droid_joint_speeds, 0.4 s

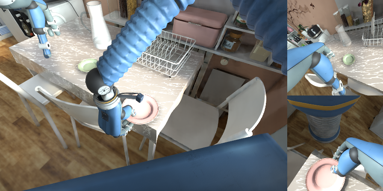R joints 112 0 51 113 -84 -51 -32, 462 -35 19, 47 -48 -74, -53 52 -67, 26, tips 27 50 198, 37 101 199, 7 103 199, -22 99 193. L joints 150 -5 -3 101 22 -12 -18, 760 249 294, 0 0 -100, -100 0 0, 154, tips 26 17 196, 37 -167 198, 7 -168 200, -22 -169 194. Torso joints 230. Camera 96 -15 620, 63 -14 -76, -22 -98 0

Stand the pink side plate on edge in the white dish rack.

[0.05, -0.25, -0.06, 0.00, -0.14, -0.13, 0.30, 0.90, 0.000, 0.015, 0.000, 0.000, -0.014, 0.000, 0.001, -0.013, 0.000, 0.000, -0.013, 0.000, 0.00, 0.00, 0.00, 0.00, 0.00, 0.00, 0.00, 0.00, 0.000, 0.000, 0.000, 0.000, 0.000, 0.000, 0.000, 0.000, 0.000, 0.000, 0.000, 0.000, 0.000]
